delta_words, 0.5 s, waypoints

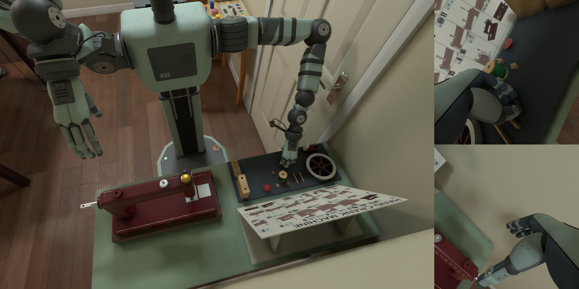R -246 370 262, 0 100 0, 24 0 -97, 81, tips 13 -10 103, 18 89 104, 3 90 105, -11 90 102. L 278 828 438, 1 100 0, 13 0 99, 11, tips 13 -27 105, 20 -49 105, 6 -52 106, -8 -34 53. Base. Camera 849, 0 85 53, 100 0 0

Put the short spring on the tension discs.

R right 0 tipaway 0 L left 5 up 14 near 3 tipaway 0 close 11t500494499i500502499m500505498r500499497 B500500500
